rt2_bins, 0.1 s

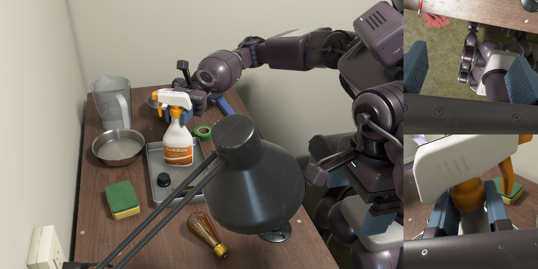R 728 -172 164, 53 85 0, 85 -53 0, 32. L 502 265 248, 0 0 -100, 0 -100 0, 94. Camera 827 612 681, -17 -79 -59, -98 21 0

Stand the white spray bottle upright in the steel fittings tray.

0 127 128 126 128 128 128 253 128 128 128 128 128 128 0
